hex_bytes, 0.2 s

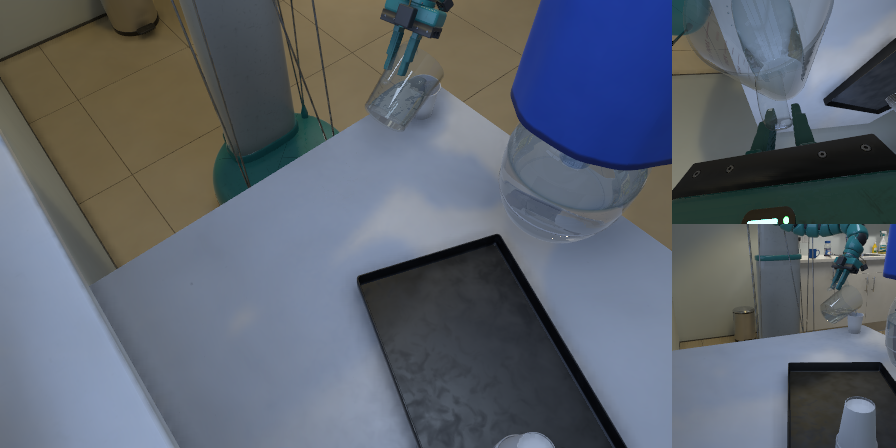R 89 653 806, -32 84 -43, 80 0 -60, 22. Camera 1584, -4 83 55, 100 5 0

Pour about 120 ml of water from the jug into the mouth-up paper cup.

7F78048008127EE7F5FEF
